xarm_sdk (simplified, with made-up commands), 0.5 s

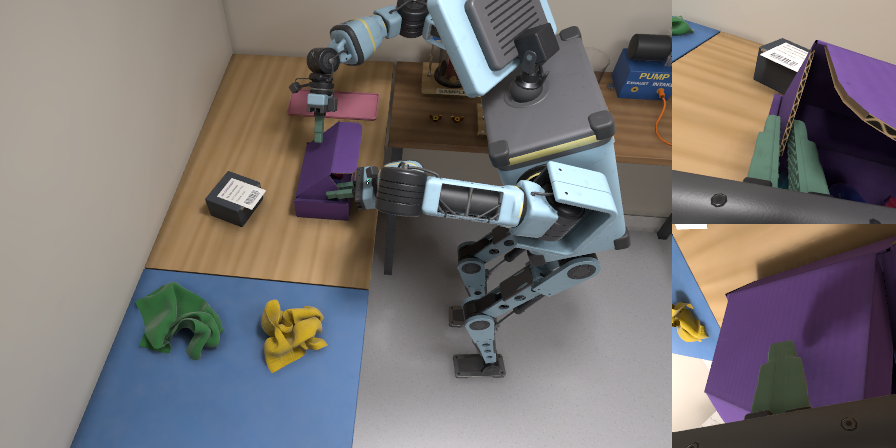R 595 -112 157, 6 60 -80, -16 -78 -60, 0. L 552 41 105, 97 -3 -24, -2 -100 5, 9. Base. Camera 448 1000 1207, 6 -61 -79, -100 -6 -3
right.set_servo_cartesian([595.2, -111.5, 157.0, -142.8, 2.8, -9.4])
right.set_gripper_position(0)
left.set_servo_cartesian([551.6, 41.3, 104.6, 168.9, -76.1, 9.7])
left.set_gripper_position(69)
base.move(0.0, 0.0, 0.0)

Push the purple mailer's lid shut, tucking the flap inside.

right.set_servo_cartesian([591.8, -85.8, 135.8, -138.9, 7.8, -6.2])
right.set_gripper_position(3)
left.set_servo_cartesian([518.7, 42.2, 111.6, 172.5, -72.5, 5.8])
left.set_gripper_position(142)
base.move(0.0, 0.1, 0.0)
